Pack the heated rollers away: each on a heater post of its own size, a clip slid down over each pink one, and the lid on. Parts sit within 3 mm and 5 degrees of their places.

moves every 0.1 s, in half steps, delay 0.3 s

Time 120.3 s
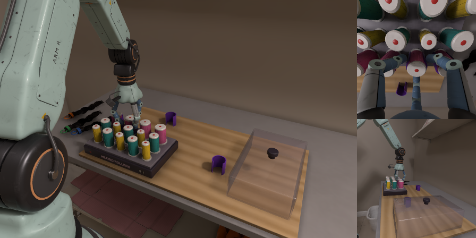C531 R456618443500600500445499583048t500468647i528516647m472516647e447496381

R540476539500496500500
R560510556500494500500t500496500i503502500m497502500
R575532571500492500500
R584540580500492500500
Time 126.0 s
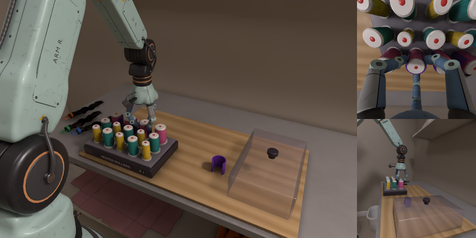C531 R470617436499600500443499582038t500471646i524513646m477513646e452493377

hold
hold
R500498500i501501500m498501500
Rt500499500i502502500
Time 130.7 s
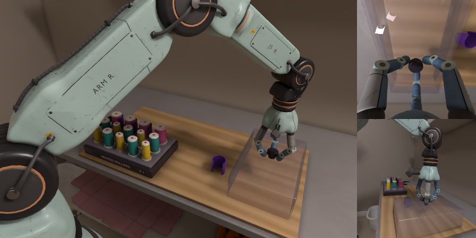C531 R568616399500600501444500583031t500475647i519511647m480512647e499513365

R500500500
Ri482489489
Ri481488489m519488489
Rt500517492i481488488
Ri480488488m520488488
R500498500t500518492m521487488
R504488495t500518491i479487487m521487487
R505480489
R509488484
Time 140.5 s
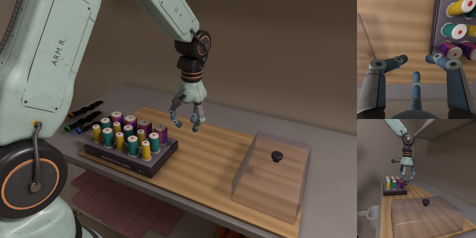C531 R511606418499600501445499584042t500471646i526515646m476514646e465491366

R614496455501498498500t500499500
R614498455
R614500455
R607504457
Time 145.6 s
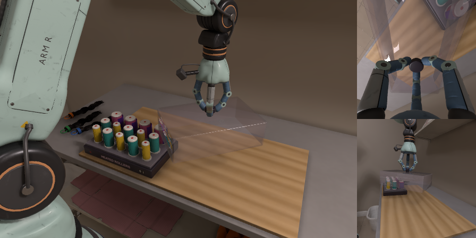C531 R519587410500600500521499598025t500479646i518510645m483510645e462485357

R400496532499536502500
R398494532499536502500
R396494533501536502500
R398496534501532502500
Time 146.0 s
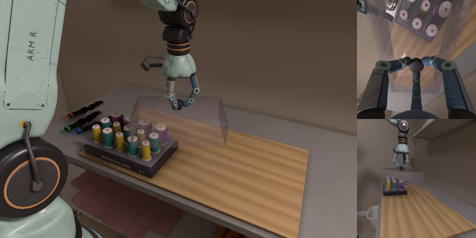C531 R496586417500600501549499587025t500479646i518510645m483510645e452482355

R400498532499530502500
R412504530499526502500
R433526521502520501500
R459548513502516501500
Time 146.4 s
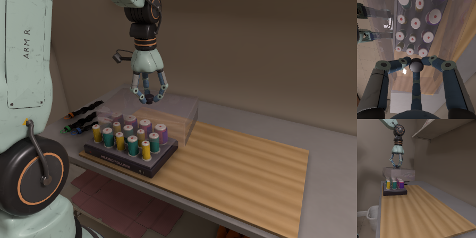C531 R473585424500600500570500571025t500479646i518510645m483510645e446481353

R481554507i482488489m519486488
R495552503
R500538500
R500522500
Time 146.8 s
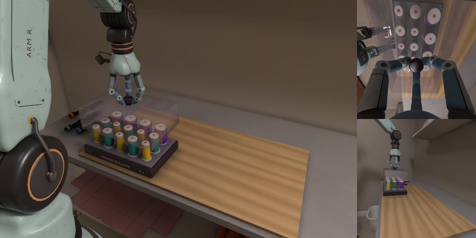C531 R458591429500600500581499558025t500479646i518510645m483510645e444482357

R500516500
R502514501
R502510501
R500506500
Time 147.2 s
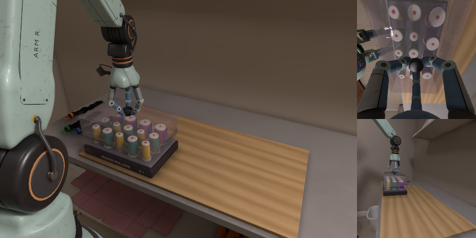C531 R458600429500600500582500558025t500479646i518510645m482510645e445484362

hold
hold
hold
R499500498500498500500
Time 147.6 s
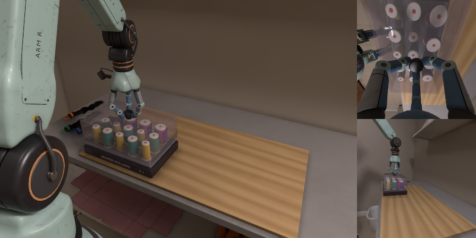C531 R458602429500600501582500558025t500479646i518510645m482510645e445484363

R499502498i482487488
R498506499
R500510500
R501512498
R501512498
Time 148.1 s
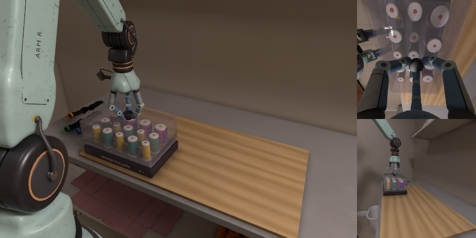C531 R457603429500600501581500559025t500479646i518510645m482509645e445484364

R500512500
R500510500
R500508500
R500504500
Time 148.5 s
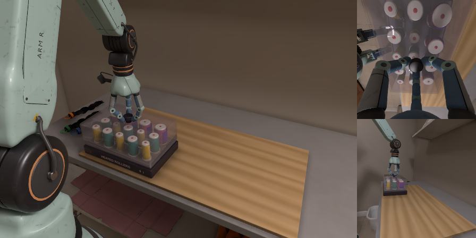C531 R457606429500600501581500559025t500479646i518510645m482509645e445485365

hold
hold
hold
Rt500509496i491493495m510493495
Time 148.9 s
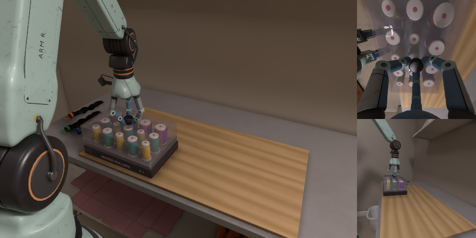C531 R457607429500600501581500559025t500478646i518510644m482509645e446486366

Rt500501500i499500500m501500500
R500498500t500498500i502501500m498501500
R500496500t500496500i503502500m497502500
R500486500t500493500i507504500m493504500
R500474500t500493500i507504501m493504500
R499458496m494504501
R498442491m497502501
R495428482i501501501
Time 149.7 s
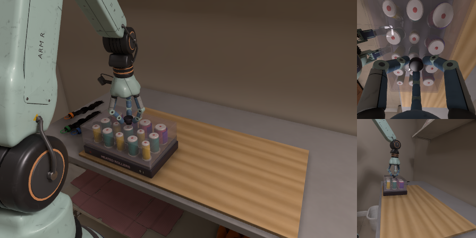C531 R458606429500600501581500559033t500474646i521512645m479512646e445485365

R494426473
R493434467
R493448467
R495466475
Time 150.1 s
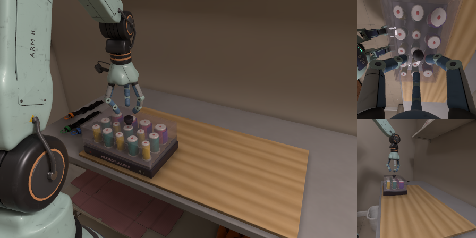C531 R457594427500600501581500559045t500469646i527515646m473515647e444481357

R496478484
R498490493
hold
hold
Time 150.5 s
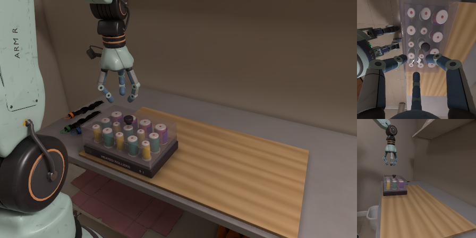C531 R456582420500600501581500559046t500469646i527515646m473515647e441478345

hold
hold
hold
hold
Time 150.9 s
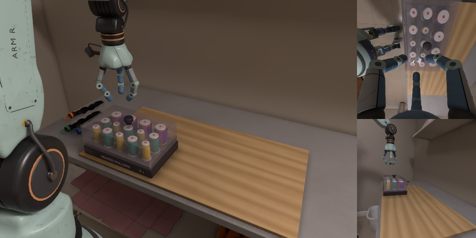C531 R455581419500600501581500559046t500469646i527515646m473515647e441477344

hold
hold
hold
hold
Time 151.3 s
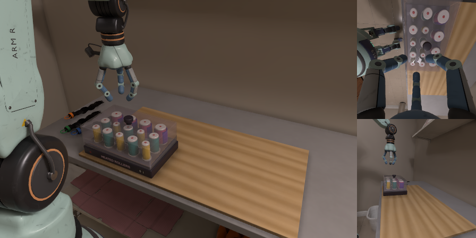C531 R455581419500600501581500559046t500469646i527515646m473515647e441477344

hold
hold
hold
hold
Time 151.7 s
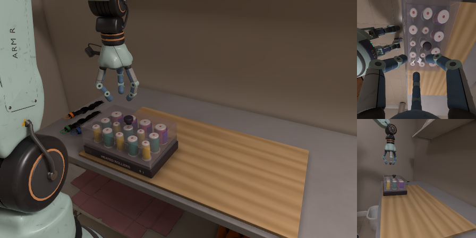C531 R455581419500600501581500559046t500469646i527515646m473515647e441477344

done
